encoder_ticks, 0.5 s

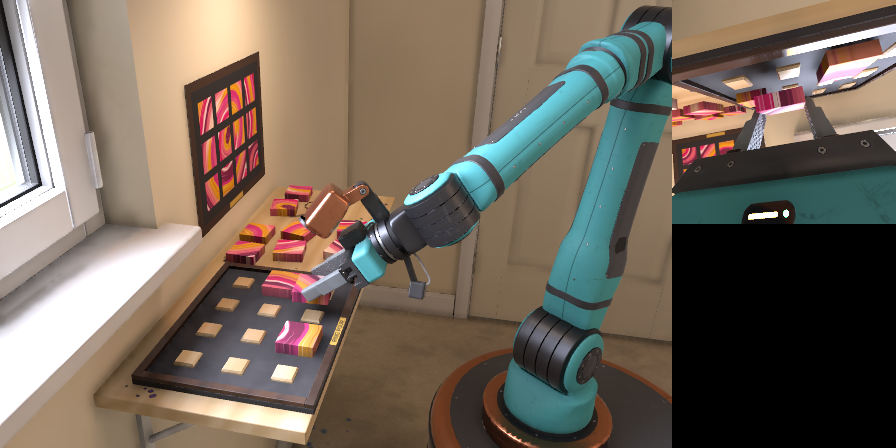R joints -38 -19 132 -61 43 86, 533 198 904, 79 -14 -60, 17 99 0, 54. Camera 494 991 1372, 1 -91 -42, -100 -1 0
1620,1835,3554,1358,2533,3023,54

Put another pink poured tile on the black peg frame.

1595,1860,3543,1347,2568,3076,44
